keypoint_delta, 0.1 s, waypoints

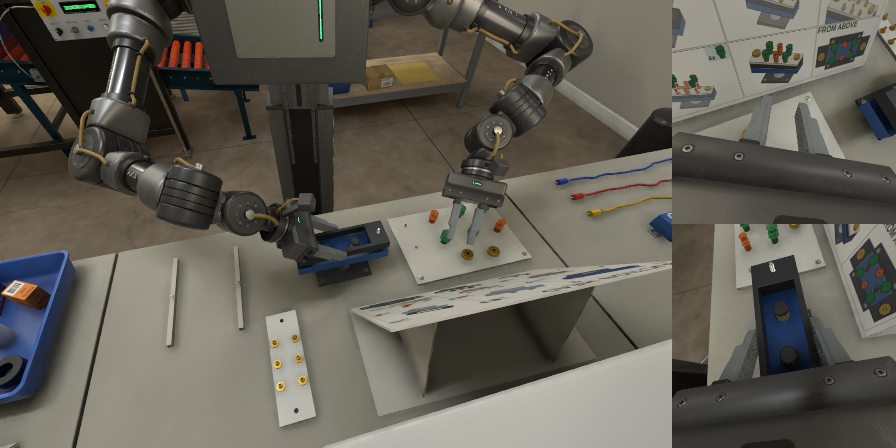R -1 520 391, 76 63 19, 24 0 -97, 59. L 255 514 400, -25 64 -73, -95 0 32, 28. Camera 1429, 0 76 64, 100 0 0

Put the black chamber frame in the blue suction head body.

R499508499503500491498500511 L500499499499501502499501501
